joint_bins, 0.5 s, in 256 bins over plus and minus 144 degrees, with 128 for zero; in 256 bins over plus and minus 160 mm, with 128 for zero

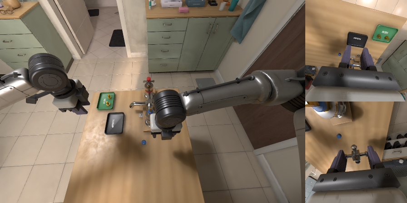R joints 103 27 -102 124 97 -79 95, 383 -55 154, 0 0 -100, 0 -100 0, 57. L joints 96 52 -86 112 97 -96 -29, 478 244 206, 0 -1 -100, 100 1 0, 28. Torso joints 304. Base. Camera 231 -5 591, 55 -4 -83, -6 -100 0

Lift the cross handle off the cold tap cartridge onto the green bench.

119 126 120 126 114 134 131 128 128 128 128 128 128 128 128 77 129 128 128 128
